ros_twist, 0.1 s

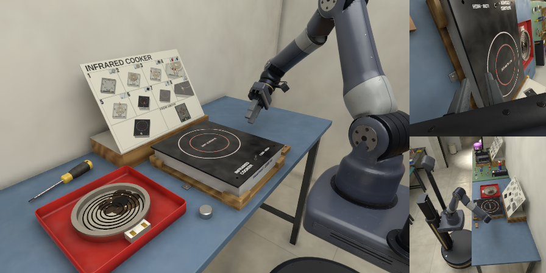R 458 -52 108, 0 75 -67, -1 67 75, 27. Base. Camera 41 719 466, 57 -69 -45, -77 -63 0

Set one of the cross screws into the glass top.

twist: {linear: {x: -0.166, y: -0.069, z: -0.028}, angular: {x: -1.12, y: 0.00, z: -0.01}}
gripper: {position: 0.023}
cmd_vel: {linear: {x: 0.000, y: 0.000}, angular: {z: 0.00}}
